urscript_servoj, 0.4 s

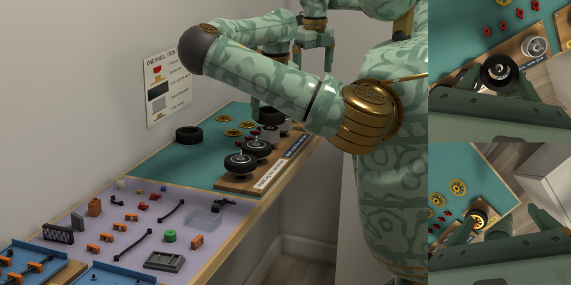R joints 138 61 -108 109 -111 118 -155, 482 -313 131, 0 0 -100, -32 -95 0, 110. L joints 126 18 -92 113 134 -100 94, 429 9 105, 10 -7 -99, -52 -86 1, 71. Torso joints 196. Camera -271 1196 558, 55 -75 -36, -81 -59 -1
servoj([2.4095, 1.0668, -1.8783, 1.9052, -1.9452, 2.0594, -2.7002]) # right
rq_move(0) # right
servoj([2.1914, 0.3225, -1.6010, 1.9783, 2.3473, -1.7501, 1.6456]) # left
rq_move(90) # left
set_torso([0.196])

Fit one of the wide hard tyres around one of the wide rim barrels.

servoj([2.1142, 0.3196, -1.6424, 2.0119, 2.2266, -1.7006, 1.6579]) # left
rq_move(110) # left
